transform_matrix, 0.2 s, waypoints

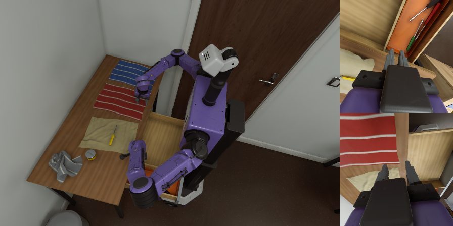R 422 -154 258, 0 -1 -100, -100 -8 0, 48. L 325 229 174, -7 0 -100, -25 97 2, 16. Base. Camera 215 655 1365, 1 -58 -82, -97 -21 14
right matrix: 0.083 -0.997 -0.003 0.422 -0.997 -0.083 -0.007 -0.154 0.007 0.003 -1.000 0.258; gripper: 0.048
left matrix: -0.965 -0.254 -0.068 0.325 -0.254 0.967 -0.002 0.229 0.067 0.015 -0.998 0.174; gripper: 0.016
base: 0.000 0.000 0.000

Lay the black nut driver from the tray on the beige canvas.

right matrix: 0.083 -0.997 -0.002 0.422 -0.997 -0.083 -0.008 -0.153 0.008 0.003 -1.000 0.258
left matrix: -0.994 -0.082 -0.074 0.297 -0.082 0.997 0.003 0.243 0.073 0.010 -0.997 0.165
